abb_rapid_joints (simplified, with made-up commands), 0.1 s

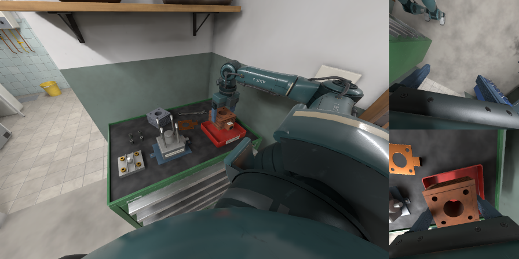R joints 116 96 -114 104 -92 93 26, 343 -514 98, 0 0 -100, -30 -95 0, 92. L joints 1 116 14 107 119 -96 21, 352 415 275, 0 0 -100, 0 100 0, 110. Torso joints 488. Base. Head -46 42. Camera 88 -61 463, 52 -53 -67, -72 -70 0
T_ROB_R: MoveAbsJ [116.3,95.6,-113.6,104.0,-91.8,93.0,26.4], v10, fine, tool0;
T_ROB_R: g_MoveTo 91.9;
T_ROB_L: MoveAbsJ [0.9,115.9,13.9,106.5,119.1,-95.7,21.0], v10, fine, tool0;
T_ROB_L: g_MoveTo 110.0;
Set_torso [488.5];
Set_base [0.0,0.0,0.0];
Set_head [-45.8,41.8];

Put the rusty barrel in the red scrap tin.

T_ROB_R: MoveAbsJ [113.9,96.3,-114.9,104.0,-92.7,89.6,25.9], v150, fine, tool0;
T_ROB_R: g_MoveTo 81.8;
T_ROB_L: MoveAbsJ [1.3,115.5,13.6,106.6,118.9,-95.8,20.9], v20, fine, tool0;
Set_base [-0.2,-0.1,0.0];
Set_head [-45.7,41.8];
